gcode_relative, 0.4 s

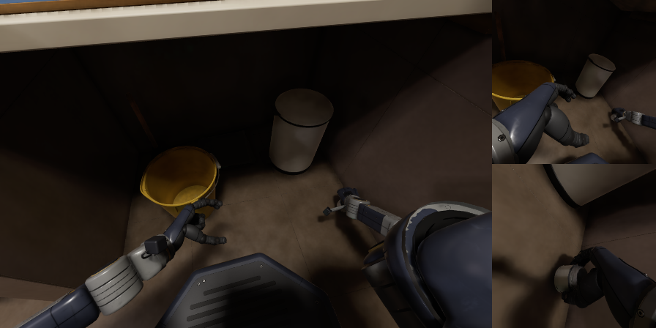R 397 -565 44, -9 -41 -91, 98 -20 0, 52, tips 15 12 124, 24 79 125, 6 79 125, -10 40 61, -21 41 55. L 311 1 386, -3 -84 -54, -100 3 0, 80, tips 15 1 124, 23 -94 126, 6 -94 125, -10 -40 66, -21 -39 60. Base. Head -14 52. Camera 104 -19 880, 60 -15 -79, -24 -97 0

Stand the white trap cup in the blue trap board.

T1 G91 G1 X-17.2 Y46.0 Z64.9 A-0.1 B-0.1 C-4.7 S37.3
T1 M100 (ring) 0.1 1.0 -2.5
T1 M100 (little) -0.7 -0.2 -2.1
T2 G91 G1 X0.0 Y0.0 Z0.0 A0.0 B0.0 C0.0 S80.1
